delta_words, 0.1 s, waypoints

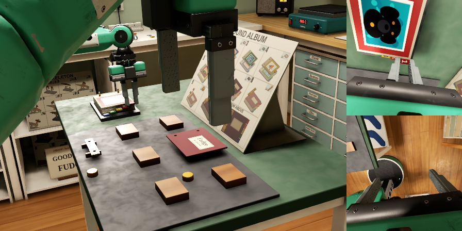R 13 141 418, 0 100 0, 40 0 -92, 110. L -160 428 1248, 6 99 -14, 93 0 36, 19. Camera 474, -2 36 93, 100 6 0

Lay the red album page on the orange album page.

R right 0 L left 1 near 1 tipaway 1 open 50
